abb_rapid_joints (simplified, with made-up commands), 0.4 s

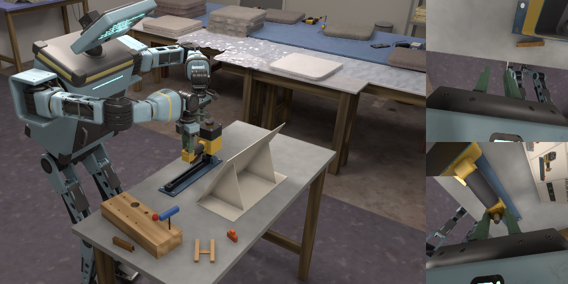R joints 113 -4 -97 77 -87 83 -165, 463 92 148, 1 -1 -100, 90 -43 1, 32. L joints 95 76 -79 130 84 -89 45, 361 339 146, 1 0 -100, -16 -99 0, 29. Torso joints 451. Base. Camera 1351 -1208 1042, -45 75 -48, 86 52 2
T_ROB_R: MoveAbsJ [112.5,-3.6,-97.3,76.6,-87.4,83.5,-164.8], v10, fine, tool0;
T_ROB_R: g_MoveTo 32.5;
T_ROB_L: MoveAbsJ [95.1,76.2,-79.1,130.3,83.6,-88.7,44.5], v10, fine, tool0;
T_ROB_L: g_MoveTo 29.2;
Set_torso [451.2];
Set_base [0.0,0.0,0.0];

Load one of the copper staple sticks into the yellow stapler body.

T_ROB_R: MoveAbsJ [112.9,-3.8,-98.2,76.3,-86.5,82.8,-153.6], v10, fine, tool0;
T_ROB_R: g_MoveTo 0.5;
T_ROB_L: MoveAbsJ [94.9,76.1,-79.3,130.2,83.5,-88.5,44.5], v10, fine, tool0;
Set_torso [452.0];
